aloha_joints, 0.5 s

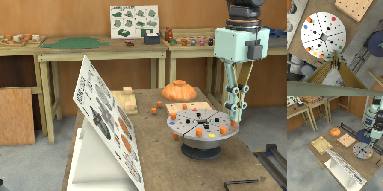R joints -28 39 91 0 50 96, 761 395 133, 0 0 -100, -92 -38 0, 0. Torso joints 31. Base. Camera 1117 1250 507, -11 -94 -34, -99 11 -1
[-0.497, 0.676, 1.590, -0.006, 0.873, 1.681, 0.00, 0.031, 0.000, 0.000, 0.000]

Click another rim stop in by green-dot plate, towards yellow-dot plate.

[-0.498, 0.676, 1.590, -0.008, 0.877, 1.684, 0.00, 0.030, 0.000, 0.000, 0.000]
